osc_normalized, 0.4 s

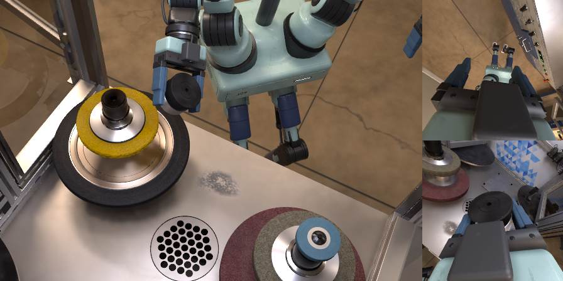R 294 -410 330, 85 -33 -41, -7 -85 53, 74. L 297 173 333, 0 0 -100, 0 -100 0, 94. Camera 851 -573 1160, -47 21 -86, 31 95 6

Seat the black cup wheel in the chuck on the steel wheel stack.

[-0.080, -0.138, 0.106, 0.174, -0.250, -0.314, -0.37, 0.000, 0.000, 0.000, 0.000, 0.000, 0.000, -1.00]
